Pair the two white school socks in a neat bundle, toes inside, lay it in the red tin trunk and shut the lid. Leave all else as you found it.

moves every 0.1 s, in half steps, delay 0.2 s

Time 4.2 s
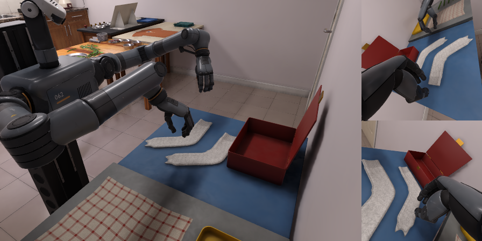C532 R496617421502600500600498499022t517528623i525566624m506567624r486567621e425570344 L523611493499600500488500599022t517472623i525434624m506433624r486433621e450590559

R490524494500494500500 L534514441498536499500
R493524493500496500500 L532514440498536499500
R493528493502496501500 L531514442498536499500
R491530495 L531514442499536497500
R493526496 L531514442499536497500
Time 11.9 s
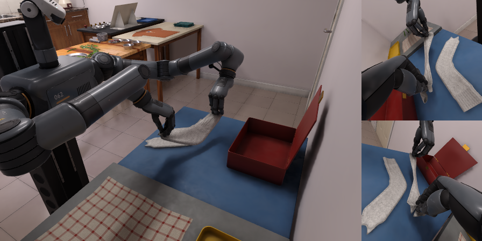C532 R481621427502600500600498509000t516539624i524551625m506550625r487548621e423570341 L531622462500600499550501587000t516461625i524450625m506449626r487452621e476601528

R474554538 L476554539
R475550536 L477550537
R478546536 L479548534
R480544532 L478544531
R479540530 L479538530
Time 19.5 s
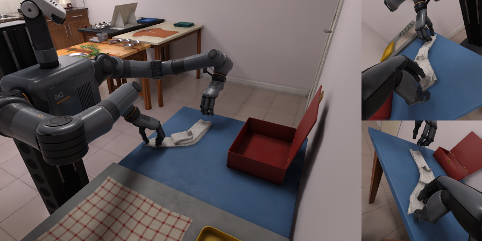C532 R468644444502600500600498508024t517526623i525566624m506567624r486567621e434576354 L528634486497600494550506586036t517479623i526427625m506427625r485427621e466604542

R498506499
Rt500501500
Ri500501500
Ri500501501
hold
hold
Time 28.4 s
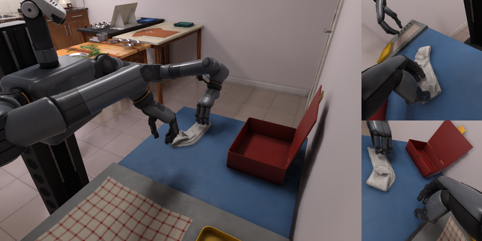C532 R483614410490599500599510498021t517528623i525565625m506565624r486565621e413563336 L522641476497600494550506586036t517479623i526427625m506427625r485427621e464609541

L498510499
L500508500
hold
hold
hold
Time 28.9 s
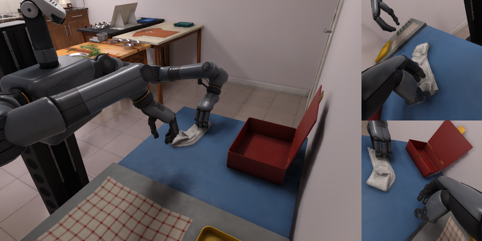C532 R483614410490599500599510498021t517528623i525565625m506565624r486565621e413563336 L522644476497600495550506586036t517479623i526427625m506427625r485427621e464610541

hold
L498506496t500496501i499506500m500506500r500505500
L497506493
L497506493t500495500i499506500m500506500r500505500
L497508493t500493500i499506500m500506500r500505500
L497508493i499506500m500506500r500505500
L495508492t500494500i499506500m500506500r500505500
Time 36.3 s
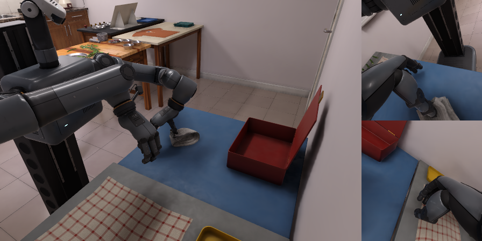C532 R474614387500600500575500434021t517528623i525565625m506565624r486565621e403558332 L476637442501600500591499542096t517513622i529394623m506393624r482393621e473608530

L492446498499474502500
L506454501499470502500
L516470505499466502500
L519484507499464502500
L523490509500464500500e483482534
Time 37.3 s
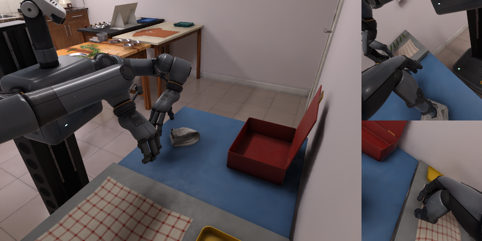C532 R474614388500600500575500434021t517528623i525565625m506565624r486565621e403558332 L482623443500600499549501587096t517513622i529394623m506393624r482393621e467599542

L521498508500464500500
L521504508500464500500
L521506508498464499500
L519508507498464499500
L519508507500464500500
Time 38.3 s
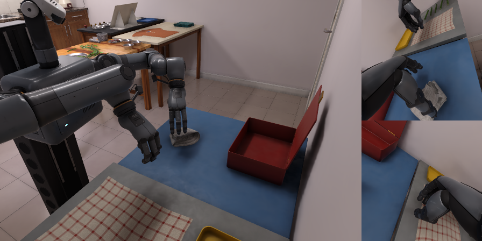C532 R474614387500600500575500434021t517528623i525565625m506565624r486565621e403558332 L492626447500600499485501599096t517513622i529394623m506393624r482393621e457593554

L517508506500468500500
L514504504500476500500
L508504502500486500500
L502502501500494500500
hold
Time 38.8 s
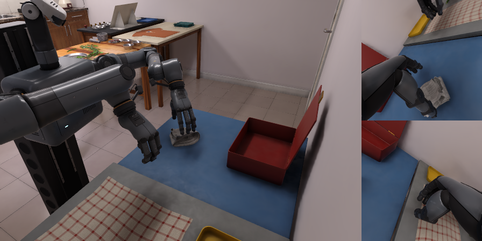C532 R474614388500600500575500434021t517528623i525565625m506565624r486565621e402559332 L497628448501600499460502592096t517513622i529394623m506393624r482393621e456591555

L500500500
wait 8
L502512501
L502528504
L502542504
L503552502
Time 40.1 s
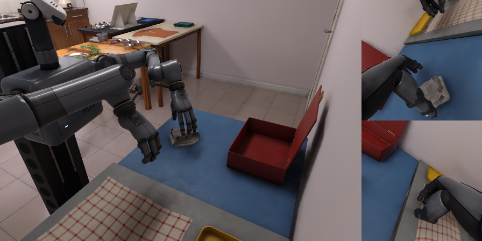C532 R474614387500600500575500434021t517528623i525565625m506565624r486565621e402559332 L497631449501600499460501592096t517513622i529394623m506393624r482393621e455592556

L502554501
L502550501
L500538500
L499526502
L500512500
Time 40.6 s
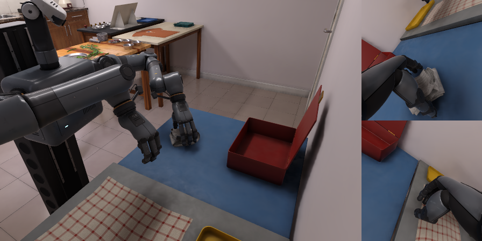C532 R474614388500600500575500434021t517528623i525565625m506565624r486565621e402559332 L497643449501600499460501592096t517513622i529394623m506393624r482393621e454598556

hold
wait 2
Lt500489502i500504501m500505500r500505500
Lt500484502i499509501m500510500r501510500
Lt500483501i499513501m500513500r501512500
Lt500486500i499513500m500513500r501512500
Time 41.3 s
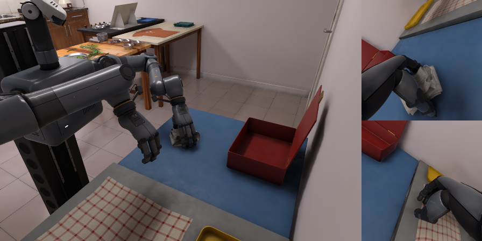C532 R474614388500600500575500434021t517528623i525565625m506565624r486565621e402559332 L497645449501600499460502592095t517508623i529396624m506395624r482396621e454598556

Lt500486500i499512500m500513500r501513500
L500504500t500484500i499512500m500512500r501513500
Lt500482500i499512500m500512500r501512500
Li499512500m500512500r501512500
Lt501488500i499512500m500512500r501512500
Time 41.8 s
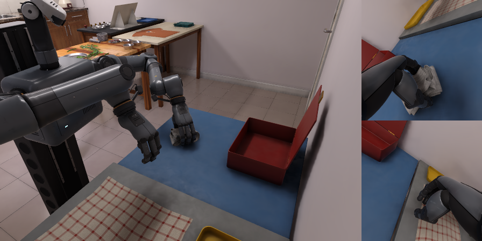C532 R473614388500600500575500434021t517528623i525565625m506565624r486565621e403559332 L497644449501600499460501592057t516490623i527417625m506416624r484416621e454598556

Lt501490500i499512500m500512500r501512500
Lt501490500i499512500m500512500r501512500
Lt501489500i499512500m500512500r501512500
Lt501488500i499506500m500507500r500505500
Lt501486500i500505500m500505500r500505500
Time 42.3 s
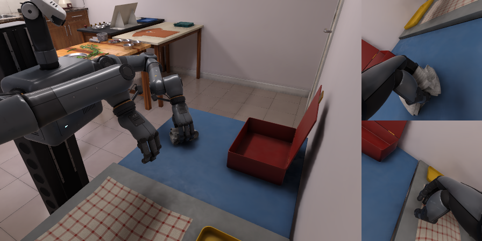C532 R473614388500600500575500434021t517528623i525565625m506565624r486565621e403559332 L497644449501600499460501592028t516480624i525435625m506435625r486435621e454598556

Lt501490497i500506498m500503499r501507500
Lt502478494i499514496m500508498r501510500
Lt503472490i499518494m500511497r501509500
Lm500509497
L500504500t503477492i499513495
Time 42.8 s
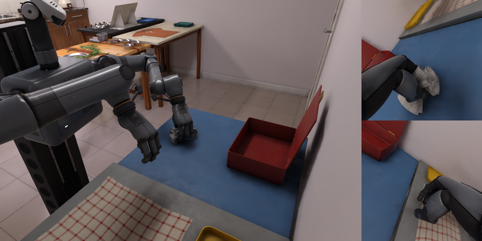C532 R473614388500600500575500434021t517528623i525565625m506565624r486565621e402559332 L497644449501600499460501592011t516471623i524444624m506442624r487446622e454598556

L500500500t503479493i499512495m500506497
L500490500t502482495i499511497m500506498r500503499
L498474499t502484496i499509497m500505498r500504499
L500456500t502486496i499509497
L504440498t501489497i499508497m500505498r500504499
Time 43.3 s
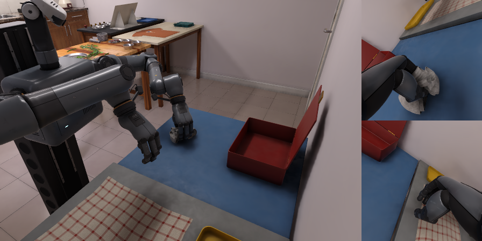C532 R474614387500600500575500434021t517528623i525565625m506565624r486565621e402559332 L497642449501600499460501592010t516471624i524445625m506444625r487448622e454597556

L507436497t501491498i499506498m500504499
L510444495t501492499m500503499
L511460497t501492499i500505499
L506480499t501492499
L503494499t500493499i500505499
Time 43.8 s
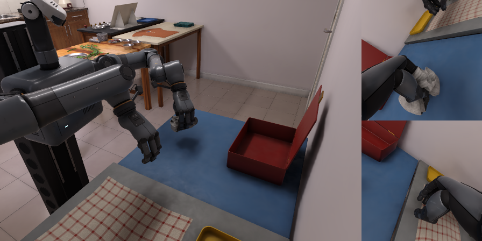C532 R474614387500600500575500434021t517528623i525565625m506565624r486565621e402559332 L499628448501600499460501592012t517473624i524445626m506444625r487450622e457592555

hold
hold
Lm500503499
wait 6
L512494496498496499500t501491498i500505498m500504499
L529486492497490498500t502482495i499510496m500506497
L550474484495484497500t503472491i499515494m500509496
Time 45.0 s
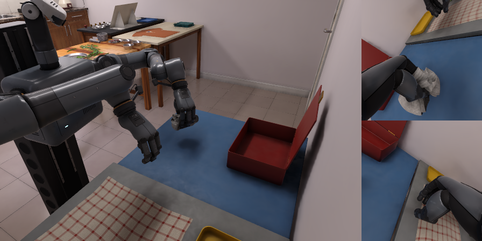C532 R474614388500600500575500434021t517528623i525565625m506565624r486565621e402559332 L500627448501600499460502592012t516473625i524445626m506444626r487451622e457592554

L571464476493480493500t504466487i498519492m500511495
L583458471491478492500
L589458470491476492500i498519491
L592462469491474492500t505467487r501507497
L593468471491472492500i498520491
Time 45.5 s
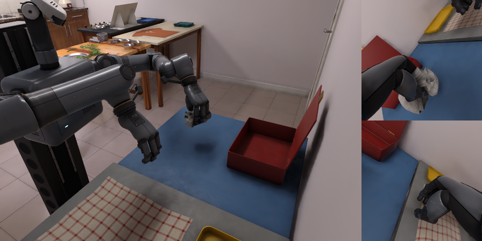C532 R474614388500600500575500434021t517528623i525565625m506565624r486565621e403559332 L519618442507599493444510582008t515470624i524446626m506445626r487449623e466596545

L594480469492472490500
L597492468490472489500
L600500468490470489500m500512494
L598504466489470491500
L595510467491472492500
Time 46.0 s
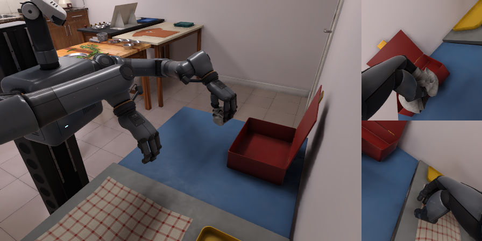C532 R474614388500600500575500434021t517528623i525565625m506565624r486565621e403559332 L546613433517598488426521564008t514470624i524446626m506445626r487450622e476600529

L592518469493476493500e521508435
L578534473496482495500e518504441
L563550478500488500500
L549564485503494507500
L537572490505498510500
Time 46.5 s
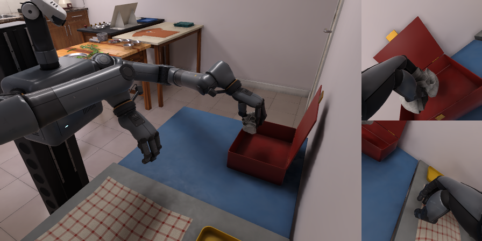C532 R474614387500600500575500434021t517528623i525565625m506565624r486565621e403559332 L566619426522597487417526549008t513470624i524447625m506445626r487450622e482602512

L526570492505500510500
L515566495506500509500
L508554498505500508500
L504544500503500507500
L503530499502500504500t507466487
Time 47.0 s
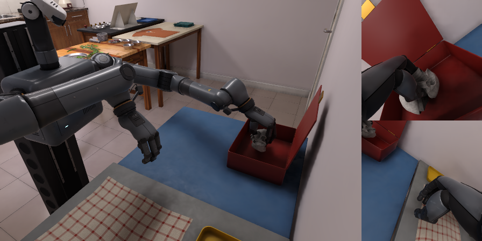C532 R474614387500600500575500434021t517528623i525565625m506565624r486565621e403559332 L574636423513599492414515549008t513470624i524447625m506445626r487450622e482604502

L500518500
L498508499502498501500
hold
L500500500
hold
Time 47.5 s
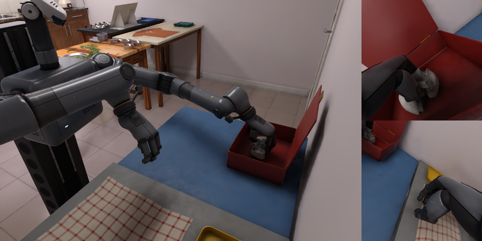C532 R474614388500600500575500434021t517528623i525565625m506565624r486565621e402559332 L574642423511599494414512549008t513470624i524447625m506445626r487450622e482605500

Lt507467488i498519492r500506497
Lt506481495i500506498m500500498r499494500
Lt504507501i502480502m500483501r498472502
Lt504527500i503465500m500464499r497463500
Lt503533499i504463498m500468498r497466497
Li502478497m500480498r498481497
Lt500513498i501491498m500493499
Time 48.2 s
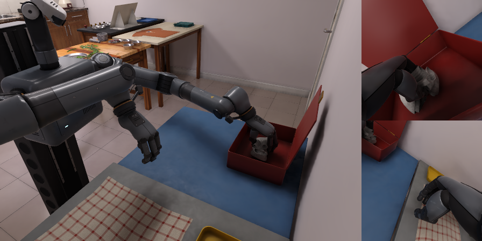C532 R474614387500600500575500434021t517528623i525565625m506565624r486565621e402559332 L574642423511599494414512549047t516484625i526422627m506420626r484420624e482605500

Lt500504500
Lt500499500
L500496500
L500490500498500499500t500497500
L500480500498500496500
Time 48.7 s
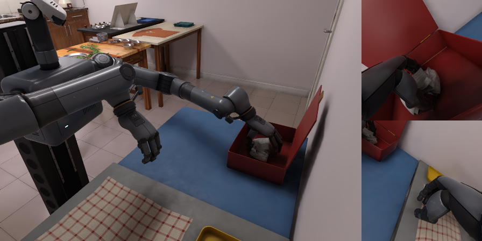C532 R474614387500600500575500434021t517528623i525565625m506565624r486565621e402559332 L574642423510599494413512549077t517501623i528407624m506407625r483407621e482605500

L499470502495500492500
L496456502494500487500
L496446502490500482500
L496438502485502474500
L500430504483500471500e492504544
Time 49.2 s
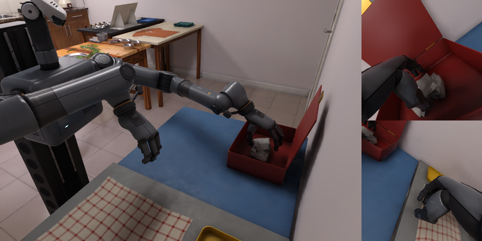C532 R474614387500600500575500434021t517528623i525565625m506565624r486565621e402559332 L574633423520597489415523548076t517499623i528407624m506407625r483407621e482605505

L506428509482500468500
L519426512480500467500
L534426517480500467500
L546426521480500467500
L552424523480500467500
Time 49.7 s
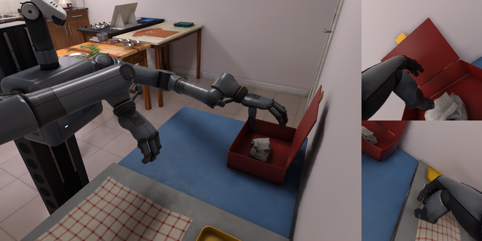C532 R474614388500600500575500434021t517528623i525565625m506565624r486565621e402559332 L579613425547584474427554541076t517499623i528407624m506407625r483407621e480607513

L555426522480500467500
L555430517480500467500
L554436512482500468500
L550450498485500472500
L548464487487498475500
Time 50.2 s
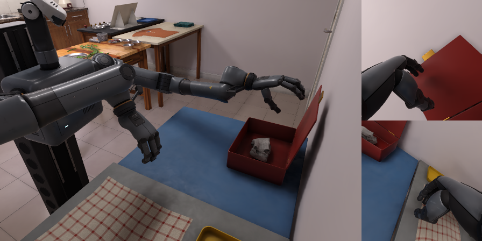C532 R474614388500600500575500434021t517528623i525565625m506565624r486565621e402559332 L594592429569561460447579530076t517499623i528407624m506407625r483407621e480610507

L536482484490498482500
L523494486493500489500
hold
hold
hold
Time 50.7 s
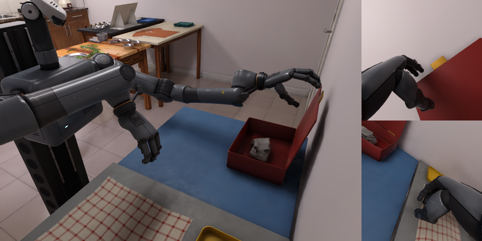C532 R474614387500600500575500434021t517528623i525565625m506565624r486565621e402559332 L602586426576547456459588524076t517499623i528407624m506407625r483407621e480610491

hold
L501500498
L502500497
L505500496
L506502494
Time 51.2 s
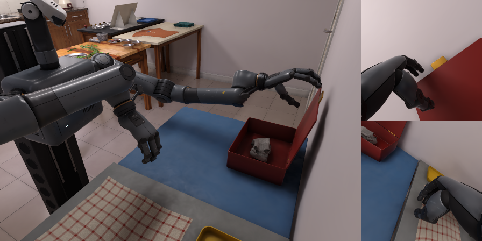C532 R474614387500600500575500434021t517528623i525565625m506565624r486565621e402559332 L602586426576547456459588523076t517499623i528407624m506407625r483407621e480610490

L507502493
L507502493
L509502494
L508502495
L508502495
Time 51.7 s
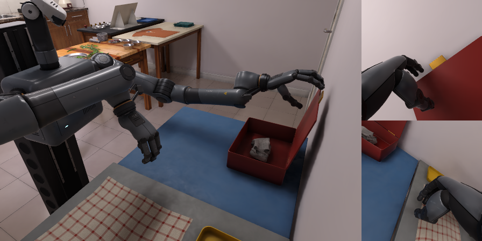C532 R474614387500600500575500434021t517528623i525565625m506565624r486565621e402559332 L604587424577547456459588523076t517499623i528407624m506407625r483407621e480608486

L506504494
L503506495
L501508498
L500510500
L499512502
